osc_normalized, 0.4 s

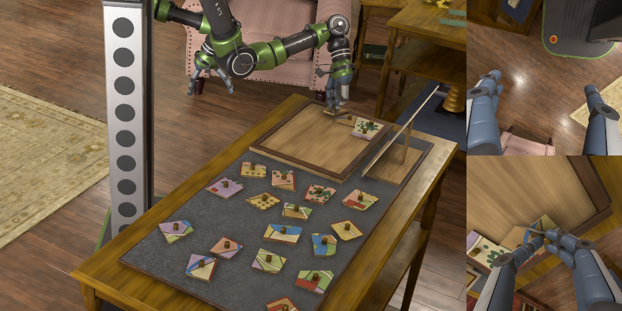R 537 -49 852, 0 0 -100, -41 91 0, 2, tips 0 -10 146, 12 10 147, -12 9 147. L 128 221 738, 16 0 -99, -99 0 -16, 126, tips 0 75 145, 12 -74 147, -12 -74 147. Base. Camera 217 -2001 1826, 0 85 -52, 100 3 6

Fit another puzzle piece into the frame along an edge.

[0.019, -0.002, -0.056, -0.001, 0.002, 0.014, 1.00, 0.000, 0.000, 0.000, 0.000, 0.000, 0.000, 0.000, 0.000, 0.000, 0.000, 0.000, 0.000, 0.000, 0.000, 0.000, -1.00, 0.000, 0.000, 0.000, 0.000, 0.000, 0.000, 0.000, 0.000, 0.000, 0.000, 0.000, 0.000]
